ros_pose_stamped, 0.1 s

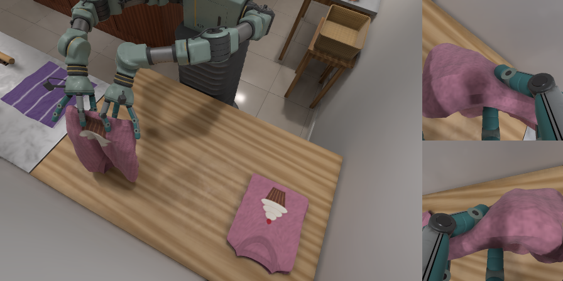R 780 -138 325, 68 41 -61, -31 -59 -75, 67, tips 0 -13 148, 88 51 135, -5 8 146. L 755 -38 328, 79 8 -61, 60 -36 72, 59, tips 0 11 148, 79 -46 142, -7 -8 147. Base. Camera 963 391 1003, -43 -15 -89, -45 89 7
right_pose: {position: {x: 0.7804, y: -0.1380, z: 0.3252}, orientation: {x: -0.844, y: 0.301, z: -0.284, w: 0.342}}
right_gripper: {position: 0.0669}
right_thumb: {thumb_x: 0.0000, thumb_y: -0.0127, thumb_z: 0.1481}
right_index: {index_x: 0.0884, index_y: 0.0512, index_z: 0.1352}
right_middle: {middle_x: -0.0051, middle_y: 0.0080, middle_z: 0.1459}
left_pose: {position: {x: 0.7551, y: -0.0381, z: 0.3280}, orientation: {x: 0.730, y: 0.523, z: 0.383, w: 0.218}}
left_gripper: {position: 0.0591}
left_thumb: {thumb_x: 0.0000, thumb_y: 0.0110, thumb_z: 0.1478}
left_index: {index_x: 0.0788, index_y: -0.0459, index_z: 0.1418}
left_middle: {middle_x: -0.0067, middle_y: -0.0079, middle_z: 0.1470}
base: {forward: 0.0000, left: 0.0000, turn_left: 0.000}

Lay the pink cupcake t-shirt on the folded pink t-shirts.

right_pose: {position: {x: 0.7803, y: -0.1382, z: 0.3255}, orientation: {x: -0.844, y: 0.301, z: -0.284, w: 0.342}}
right_gripper: {position: 0.0523}
right_thumb: {thumb_x: 0.0000, thumb_y: -0.0066, thumb_z: 0.1454}
right_index: {index_x: 0.0881, index_y: 0.0511, index_z: 0.1351}
right_middle: {middle_x: -0.0051, middle_y: 0.0029, middle_z: 0.1450}
left_pose: {position: {x: 0.7551, y: -0.0379, z: 0.3282}, orientation: {x: 0.729, y: 0.523, z: 0.383, w: 0.218}}
left_gripper: {position: 0.0441}
left_thumb: {thumb_x: 0.0000, thumb_y: 0.0063, thumb_z: 0.1459}
left_index: {index_x: 0.0788, index_y: -0.0456, index_z: 0.1423}
left_middle: {middle_x: -0.0050, middle_y: -0.0034, middle_z: 0.1455}
base: {forward: -0.0002, left: 0.0000, turn_left: 0.000}
